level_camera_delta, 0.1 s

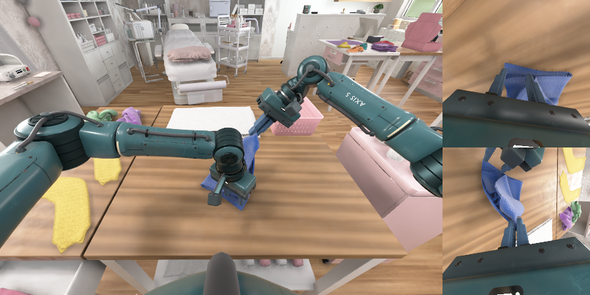R 99 303 430, -56 83 1, -83 -56 1, 5. L 40 436 299, 12 99 11, -77 2 64, 40. Base. Head 0 40. Camera 1279, 0 64 77, 100 0 0

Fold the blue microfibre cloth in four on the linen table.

R500500500500500500495 L499502501499500501500 B500500500
